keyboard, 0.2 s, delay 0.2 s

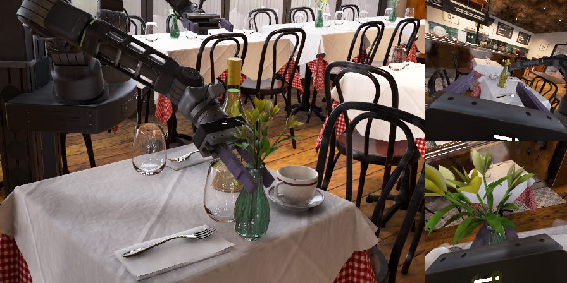R 96 384 895, 56 53 -63, -75 0 -66, 32. L 5 202 1705, 30 7 -95, -95 1 -30, 110. Camera 1261, 1 32 95, 100 -3 0

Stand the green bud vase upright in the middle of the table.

R> r8 x17
